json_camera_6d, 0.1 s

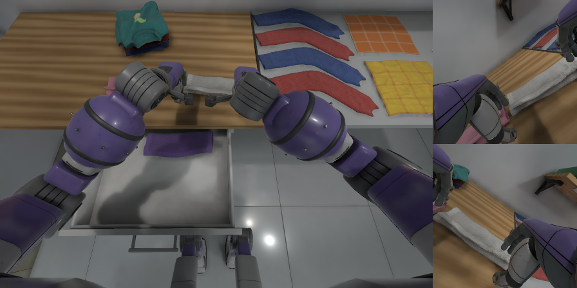R 67 -148 531, 2 21 98, 9 -97 21, 44, tips 15 17 124, 21 76 126, 4 77 125, -13 76 122. L -109 -162 538, 2 21 98, -10 97 -21, 44, tips 15 -17 124, 21 -76 125, 4 -77 125, -13 -77 122. Base. Head 0 66. Camera 1263, 0 -41 -91
{"right": {"position": [0.067, -0.148, 0.531], "rotation": [-0.995, -0.087, 0.040, 0.094, -0.974, 0.208], "gripper": 0.044, "thumb": [0.015, 0.017, 0.124], "index": [0.021, 0.076, 0.126], "middle": [0.004, 0.077, 0.125], "ring": [-0.013, 0.076, 0.122]}, "left": {"position": [-0.109, -0.162, 0.538], "rotation": [0.995, 0.090, -0.037, -0.095, 0.973, -0.211], "gripper": 0.044, "thumb": [0.015, -0.017, 0.124], "index": [0.021, -0.076, 0.125], "middle": [0.004, -0.077, 0.125], "ring": [-0.013, -0.077, 0.122]}, "base": [0.000, 0.000, 0.000], "head": [0.001, 1.150]}

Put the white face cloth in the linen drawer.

{"right": {"position": [0.070, -0.152, 0.536], "rotation": [-0.995, -0.087, 0.040, 0.094, -0.974, 0.208], "gripper": 0.044, "thumb": [0.015, 0.018, 0.124], "index": [0.021, 0.075, 0.126], "middle": [0.004, 0.076, 0.125], "ring": [-0.013, 0.076, 0.122]}, "left": {"position": [-0.105, -0.169, 0.544], "rotation": [0.995, 0.089, -0.037, -0.095, 0.973, -0.211], "gripper": 0.044, "thumb": [0.015, -0.017, 0.124], "index": [0.021, -0.075, 0.125], "middle": [0.004, -0.077, 0.125], "ring": [-0.013, -0.076, 0.122]}, "base": [0.000, 0.000, 0.000], "head": [0.001, 1.149]}
